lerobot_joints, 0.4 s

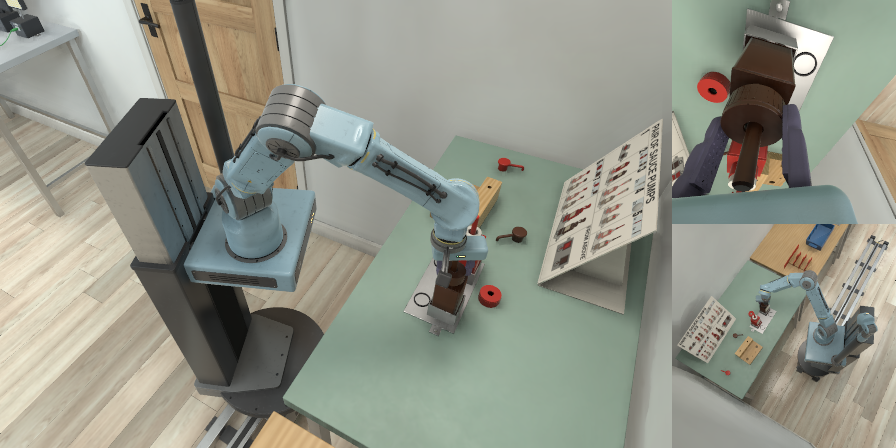R joints 47 35 42 103 -45 62 -106, 534 -152 156, 1 1 -100, -99 -12 -1, 48. Torso joints 570. Base. Camera 434 -776 925, -14 68 -72, 99 15 -4
{"j1.pos": 46.9, "j2.pos": 35.4, "j3.pos": 41.7, "j4.pos": 102.8, "j5.pos": -44.9, "j6.pos": 61.5, "j7.pos": -106.3, "grip.pos": 67, "t1.pos": 569.8, "forward.pos": 0.0, "left.pos": 0.0, "turn_left.pos": 0.0}

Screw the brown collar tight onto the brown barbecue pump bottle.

{"j1.pos": 36.7, "j2.pos": 33.0, "j3.pos": 29.7, "j4.pos": 102.8, "j5.pos": -35.9, "j6.pos": 58.1, "j7.pos": -60.9, "grip.pos": 53, "t1.pos": 569.0, "forward.pos": -0.1, "left.pos": 0.0, "turn_left.pos": 0.0}
